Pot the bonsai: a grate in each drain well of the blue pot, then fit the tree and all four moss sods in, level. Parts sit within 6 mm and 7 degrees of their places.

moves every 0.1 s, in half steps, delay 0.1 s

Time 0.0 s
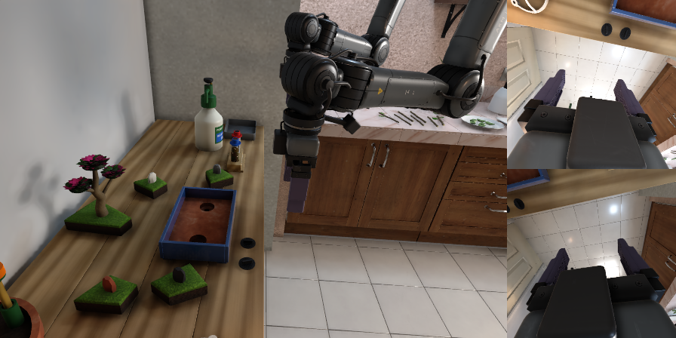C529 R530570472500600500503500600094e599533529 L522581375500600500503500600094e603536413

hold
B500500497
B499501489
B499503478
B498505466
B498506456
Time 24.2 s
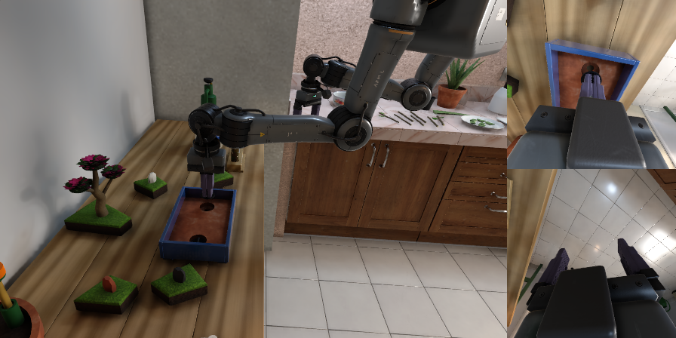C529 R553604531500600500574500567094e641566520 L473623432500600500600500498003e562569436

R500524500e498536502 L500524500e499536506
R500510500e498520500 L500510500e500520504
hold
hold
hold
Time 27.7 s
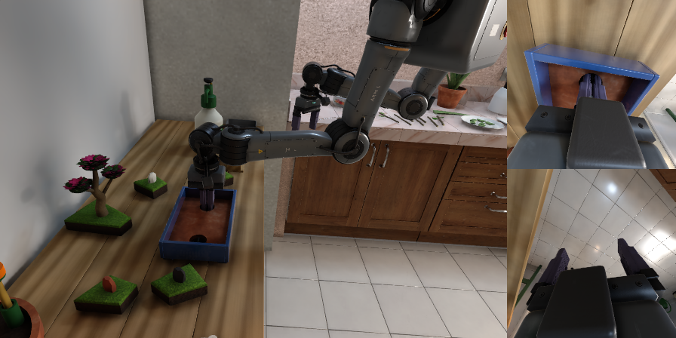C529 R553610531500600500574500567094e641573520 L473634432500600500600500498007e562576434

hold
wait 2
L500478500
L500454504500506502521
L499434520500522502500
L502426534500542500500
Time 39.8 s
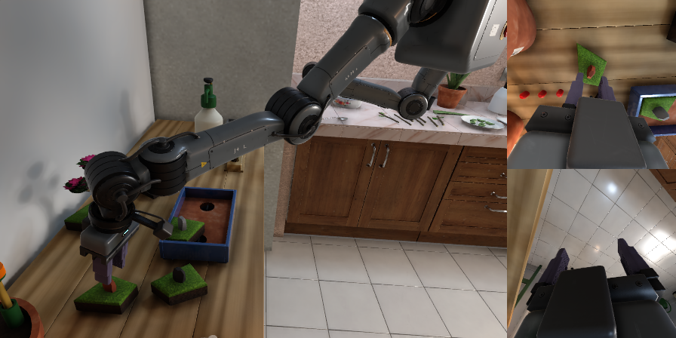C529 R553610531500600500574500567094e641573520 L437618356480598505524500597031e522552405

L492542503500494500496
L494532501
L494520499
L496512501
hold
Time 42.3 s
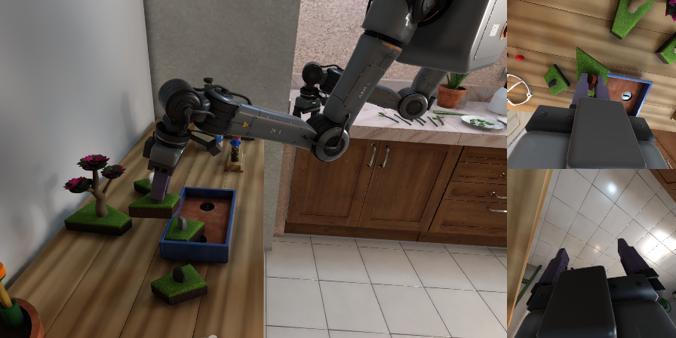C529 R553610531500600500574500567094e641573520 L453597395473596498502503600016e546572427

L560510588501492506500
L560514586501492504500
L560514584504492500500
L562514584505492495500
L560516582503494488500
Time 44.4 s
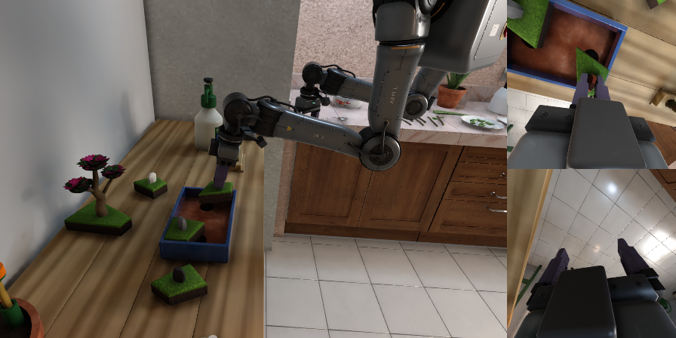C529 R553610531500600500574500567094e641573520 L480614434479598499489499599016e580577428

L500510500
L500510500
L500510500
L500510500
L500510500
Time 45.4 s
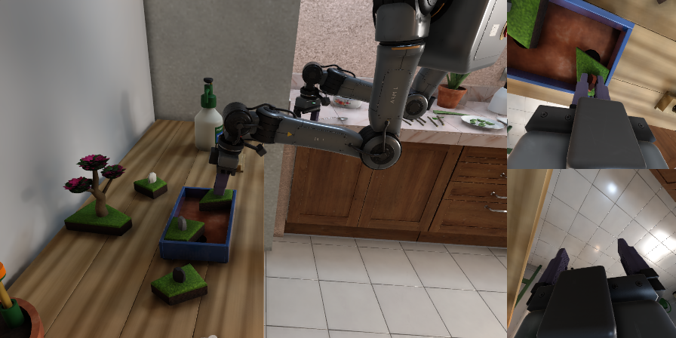C529 R553610531500600500574500567094e641573520 L480620434479598499489499599016e581577430

hold
hold
L500502500500500500515
hold
hold
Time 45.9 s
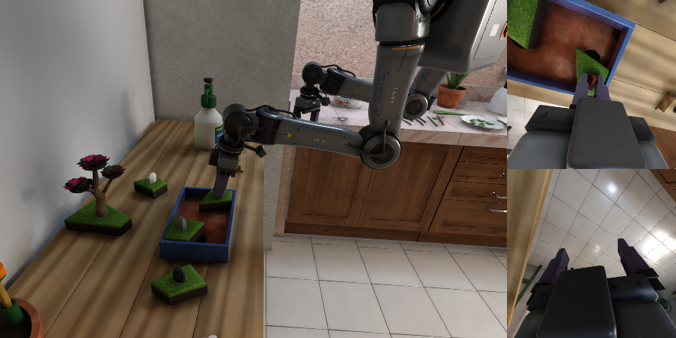C529 R553610531500600500574500567094e641573520 L480621434479598499489498599016e581577431

hold
hold
hold
hold
hold
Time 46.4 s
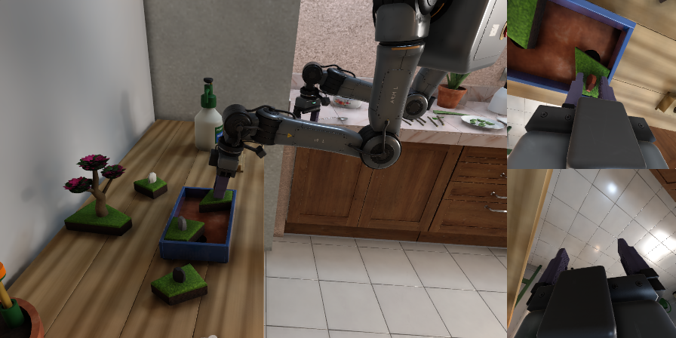C529 R553610531500600500574500567094e641573520 L480621434479598499490498599031e581577431

L500478500
L498454498
L496444483500502500500
L494444465500504500500
L490460436500508502500
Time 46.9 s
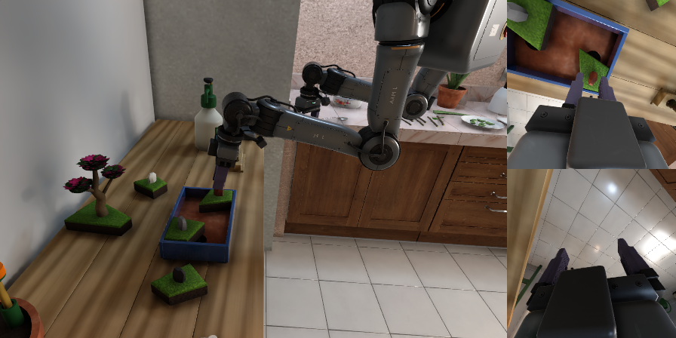C529 R553610531500600500574500567094e641573520 L480611431479598499490498600031e580577429

L485478409498512502500
L487490394498514502500
L486492387498514504500
L484494387498514504500
L482498387496516503500
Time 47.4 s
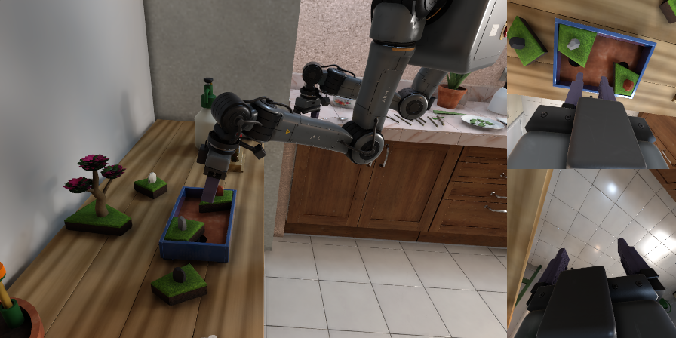C529 R553610531500600500574500567094e641573520 L477606405477597501502499600031e572577436

L482502385494516501500
L484502385494514501500
L486502387496514500500
L487504396499516496500
L486514416501514494500
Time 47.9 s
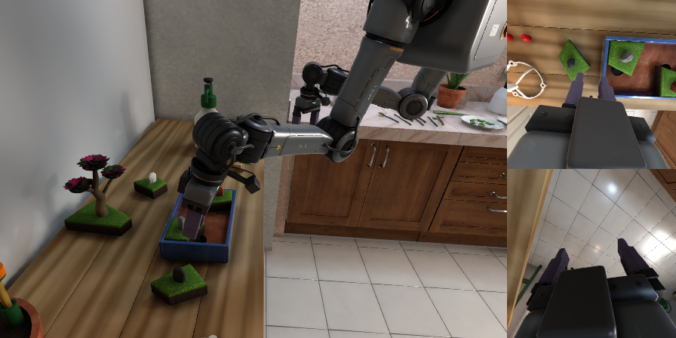C529 R553610531500600500574500567094e641573520 L473607374477597502517502598031e553575432

L488528438503510494500
L490538470
L491538493
L496526501
hold
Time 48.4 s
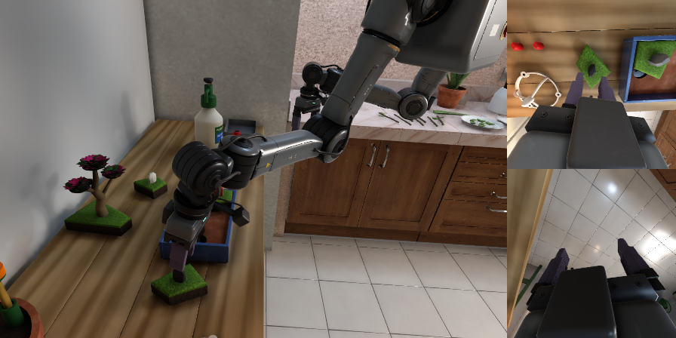C529 R553610531500600500574500567094e641573520 L470615363480598505524500597031e544571423

hold
hold
L498518502500512500500
L496536501500520500500
L494542503500518500500
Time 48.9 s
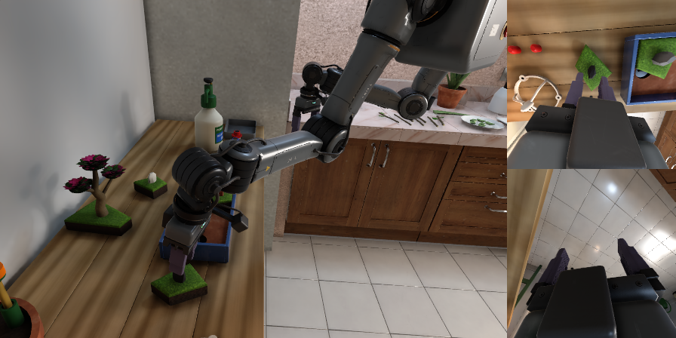C529 R553610531500600500574500567094e641573520 L469618363480598506529500596031e544571423

L492540503500512500496
L494532503
L496522501
L498512502
L498504500
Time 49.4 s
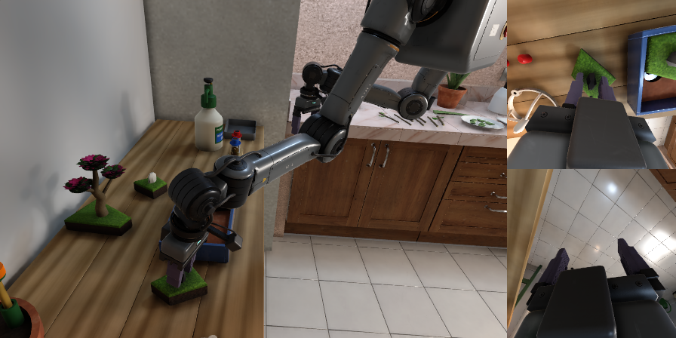C529 R553610531500600500574500567094e641573520 L468627364481598508536500593028e543570423

L500502500500500500496
hold
L500500500500500500496
L500500500
L500500500500500500496
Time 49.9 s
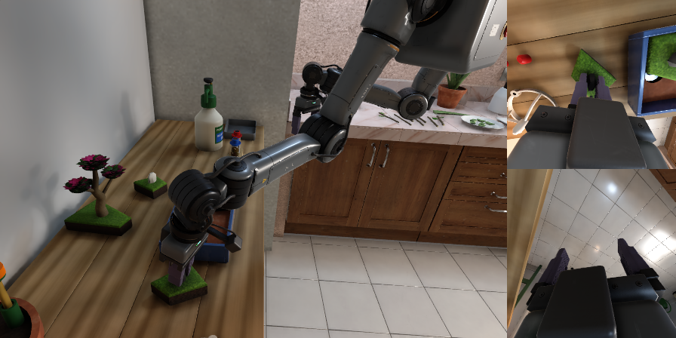C529 R553610531500600500574500567094e641573520 L467627364481598507536500593019e543570422

hold
L500500500500500500496
hold
L500500500500500500505
L500498500
L500480502
L498456502500498500500
L491432509500490502500
L484416518498480504500
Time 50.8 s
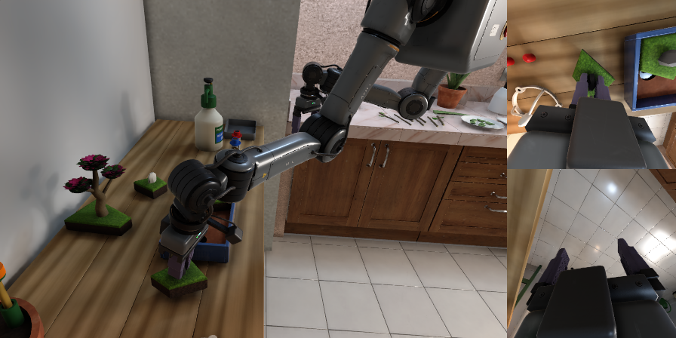C529 R553610531500600500574500567094e641573520 L467621364480598507534500594017e543570423

L479416536497470506500
L478424548499466506500
L478438562499464506500
L481448574499464508500
L485466587501466506500
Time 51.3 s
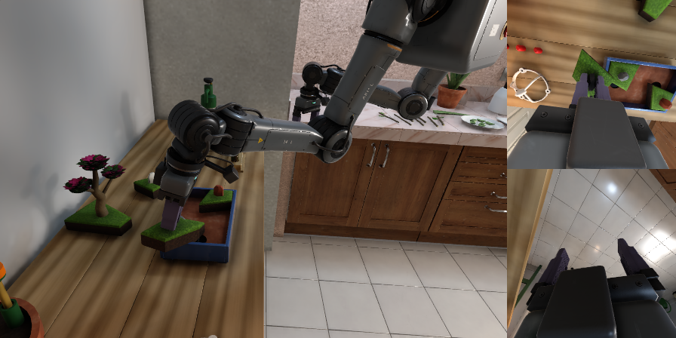C529 R553610531500600500574500567094e641573520 L462600377474597498504504600017e547572426

L490480594503468506500
L494492596505470505500
L498500598506472503500
L501508601504474499500e522500470
L505512601504474497500e510498465
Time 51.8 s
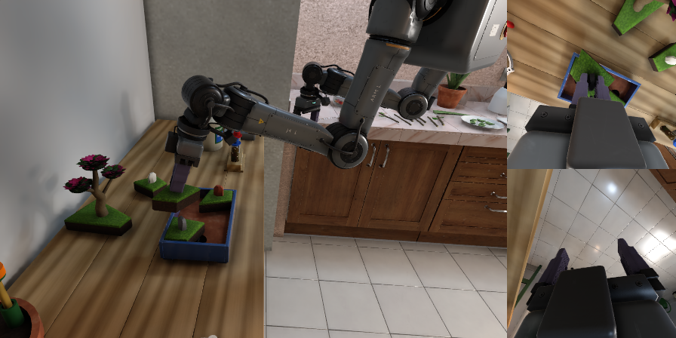C529 R553610531500600500574500567094e641573520 L460597404472596492475500597017e557575424

L508514600505474495500e498496469
L510518596505478493500e487494478
L512530580503482490500
L511540560503486490500
L506542533503492494500
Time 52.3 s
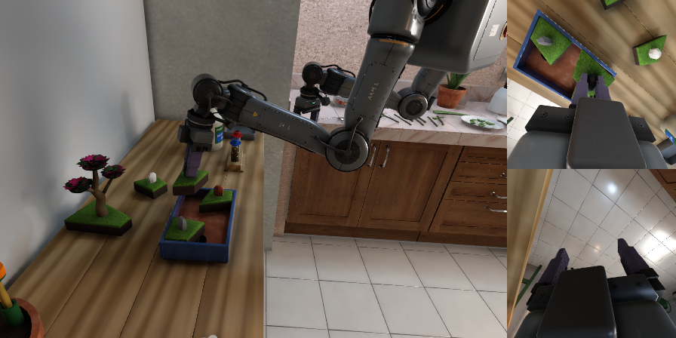C529 R553610531500600500574500567094e641573520 L463604429480598490455500589017e557574417

L500538512
L500522502
hold
L498498498
hold
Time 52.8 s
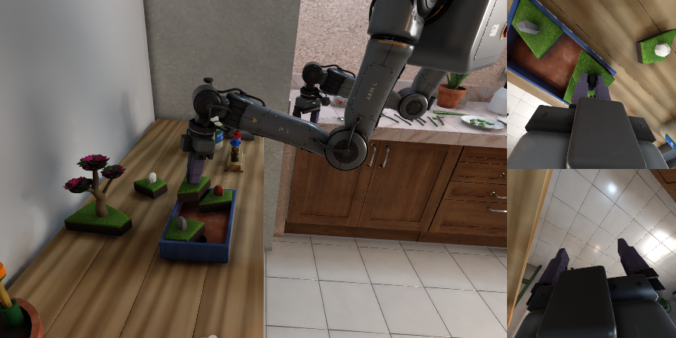C529 R553610531500600500574500567094e641573520 L463610432482598491453500588017e558574420

hold
hold
L500502500
L500506500498498502500
L500510500
L498510500
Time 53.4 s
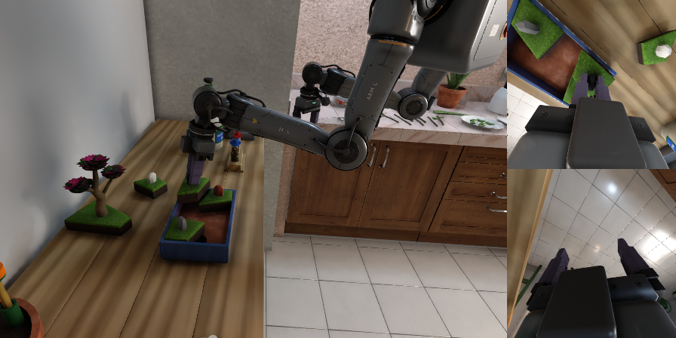C529 R553610531500600500574500567094e641573520 L463612432482598490453500588017e558574420

L498508500
L500508500
L500510500
L500510500
L500510500
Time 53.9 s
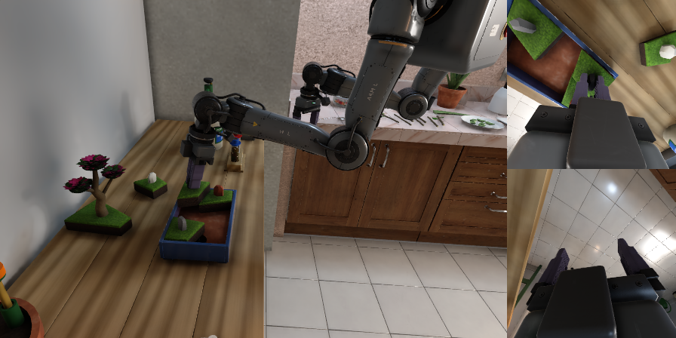C529 R553610531500600500574500567094e641573520 L463615432482598490452500588017e558575421

L500510500
L500510500
L500510500
L500510500
L500510500
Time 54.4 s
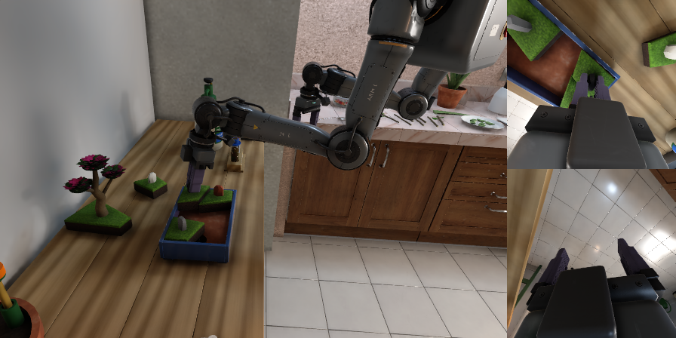C529 R553610531500600500574500567094e641573520 L463618432482598490453500588017e559575422

L498508500
L498508500
L500508500
L500506500
hold
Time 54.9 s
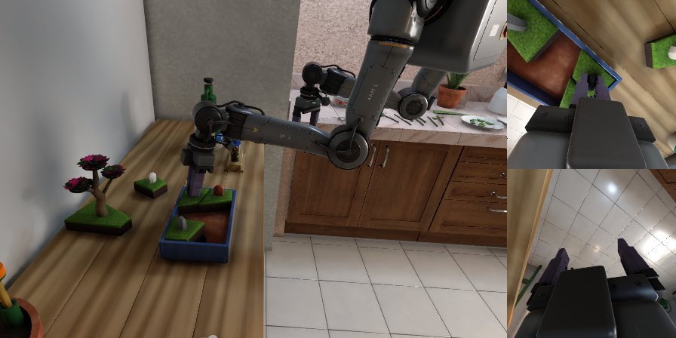C529 R553610531500600500574500567094e641573520 L463621432481598490453500588017e560576424

hold
L500500500500500500514
hold
hold
hold
hold
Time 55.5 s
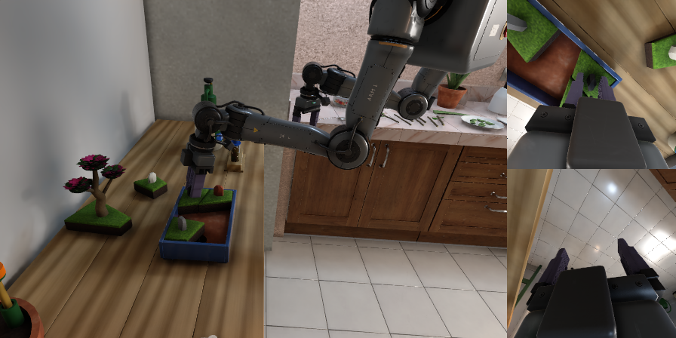C529 R553610531500600500574500567094e641573520 L463621432482598490453500588031e560576424

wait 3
L500480500
L498458502
L487446508500496500500
L475448521500490500500
L455462539502482500500
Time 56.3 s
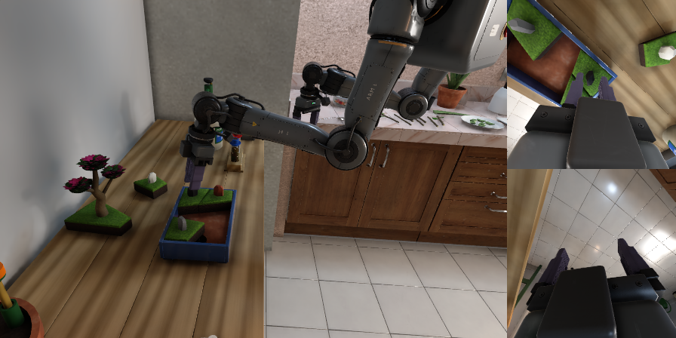C529 R553610531500600500574500567094e641573520 L462613432482598490452500587031e557574420

L436478557502474500500
L425486565500470500500
L421492567500468500500
L421500567500468500500
L423506565500470500500
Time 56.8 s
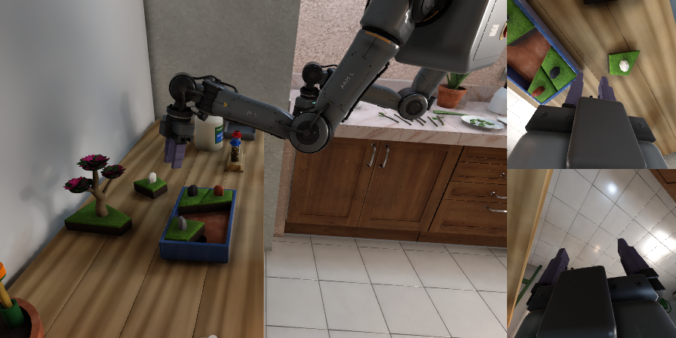C529 R553610531500600500574500567094e641573520 L444607447485598486432500573031e535567427

L435514550502476500500
L451526536502484502500
L474538517500492502500
L490540503500498500500
L498528498
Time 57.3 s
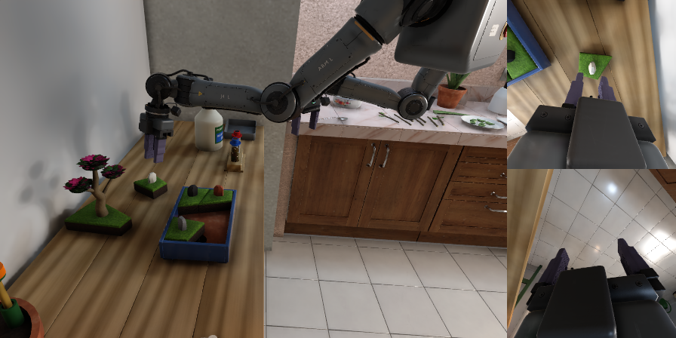C529 R553610531500600500574500567094e641573520 L429612459488598483418500558031e520556444

hold
hold
hold
L497516496500490500500
L493534493500482502500
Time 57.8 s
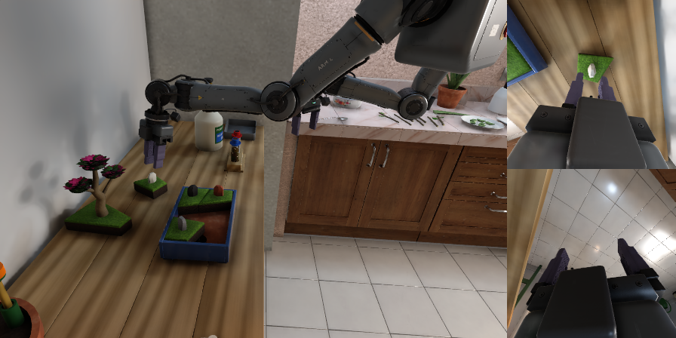C529 R553610531500600500574500567094e641573520 L429616458488598483418500557031e520556445

L493542493500486502500
L495540493500492500496
L497532494
L497520496
L498512498
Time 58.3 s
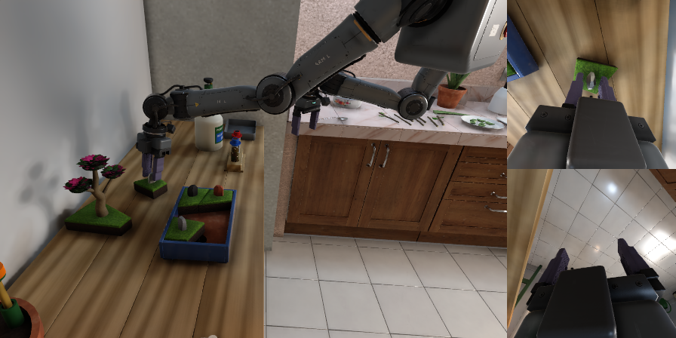C529 R553610531500600500574500567094e641573520 L427626456490598482413500549031e517552449

L500506498500498500496
hold
L498498500500500500496
hold
L500500500500500500496
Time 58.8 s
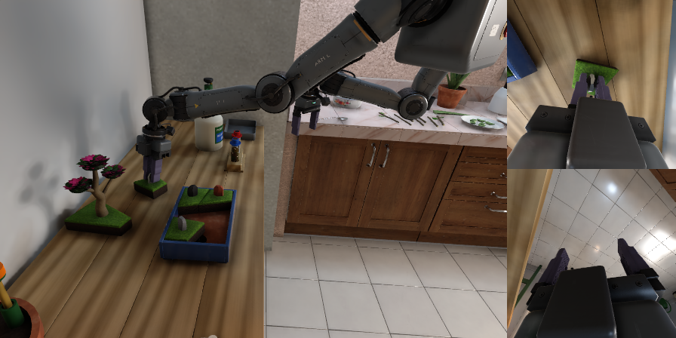C529 R553610531500600500574500567094e641573520 L427627456490598482412500548019e516552450

hold
L500500500500500500496
hold
L500500500500500500496
hold
L500500500500500500505
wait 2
L500478498
L503456490
L512440465500494502500
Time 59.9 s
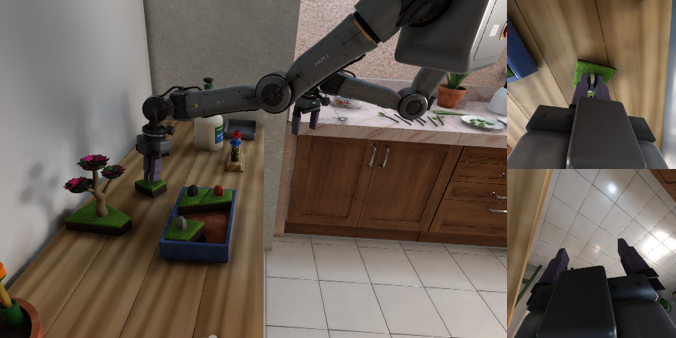C529 R553610531500600500574500567094e641573520 L427625456490598482412500548017e517552449

L526434439501490504500
L536440422501486504500
L543450411500484504500
L550456409500482502500
L558460410500480502500
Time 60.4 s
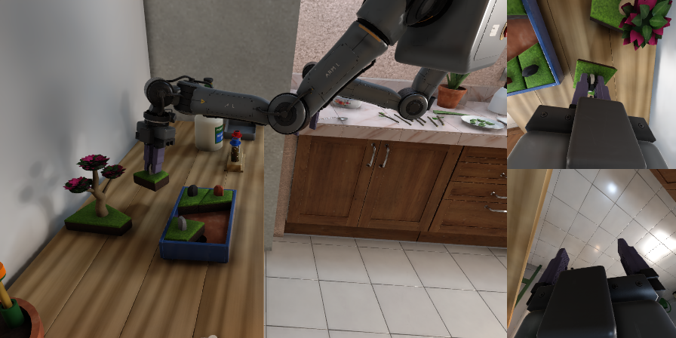C529 R553610531500600500574500567094e641573520 L435609440488597481408496540017e525561432

L564464411500480502500
L569468414498482500500
L577472419498480498500
L580476421500480498500
L586482426500480498500e568498426
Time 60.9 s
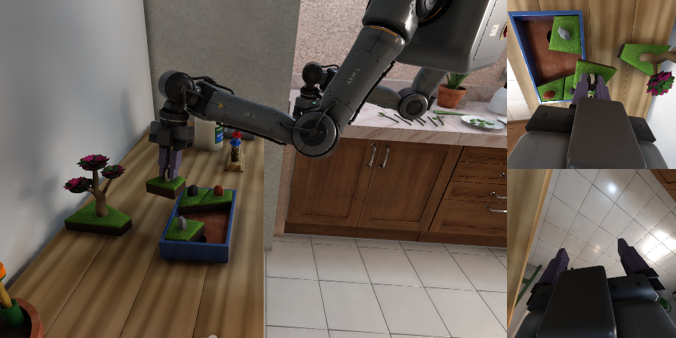C529 R553610531500600500574500567094e641573520 L453600417490597479403495523017e537563405

L588488428500480496500e581508448
L585498432501480494500e588516473
L579510435501480494500e586518493
L557532451499482496500e567520510
L532552468498488498500e544520522
